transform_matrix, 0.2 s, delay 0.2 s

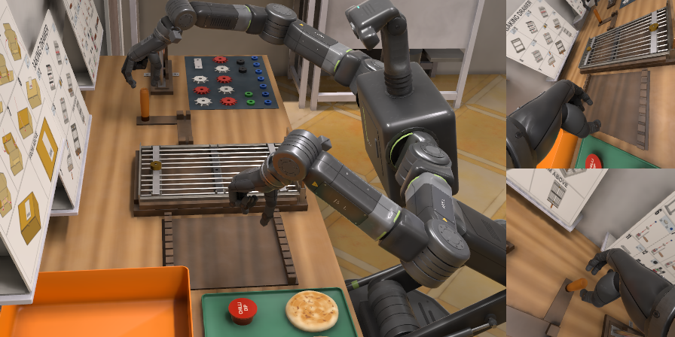R 704 -319 946, 1 0 -100, 100 2 1, 40, tips 15 19 124, 24 74 125, 6 74 125, -10 40 66, -21 39 60. L 470 342 972, 0 0 -100, -64 77 0, 21, tips 15 -21 124, 15 -72 126, 6 -44 74, -10 -40 66, -21 -39 60. Base. Camera 639 1454 1803, -12 -83 -54, -99 11 5
right matrix: -0.018 1.000 0.007 0.704 1.000 0.018 -0.002 -0.319 -0.003 0.007 -1.000 0.946; gripper: 0.040; thumb: 0.015 0.019 0.124; index: 0.024 0.074 0.125; middle: 0.006 0.074 0.125; ring: -0.010 0.040 0.066; little: -0.021 0.039 0.060
left matrix: -0.767 -0.642 0.000 0.470 -0.642 0.767 -0.003 0.342 0.002 -0.002 -1.000 0.972; gripper: 0.021; thumb: 0.015 -0.021 0.124; index: 0.015 -0.072 0.126; middle: 0.006 -0.044 0.074; ring: -0.010 -0.040 0.066; little: -0.021 -0.039 0.060
base: 0.000 0.000 0.000

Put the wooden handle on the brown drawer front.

right matrix: -0.009 1.000 0.000 0.703 1.000 0.009 0.003 -0.320 0.003 0.000 -1.000 0.926; little: -0.021 0.039 0.059
left matrix: -0.767 -0.642 0.000 0.470 -0.642 0.767 -0.004 0.342 0.003 -0.002 -1.000 0.971; gripper: 0.022
